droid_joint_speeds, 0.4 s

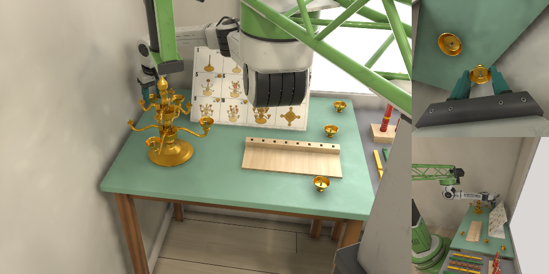R joints 15 82 -101 50 -94 65 -158, 984 159 72, 21 5 -98, -27 96 -1, 46. Torso joints 411. Base. Camera -251 315 765, 78 -23 -59, -31 -95 -4

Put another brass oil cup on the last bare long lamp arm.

[0.26, 0.38, 0.13, 0.69, 0.17, 0.30, -0.09, 0.62, 0.000, 0.000, 0.000, 0.000]
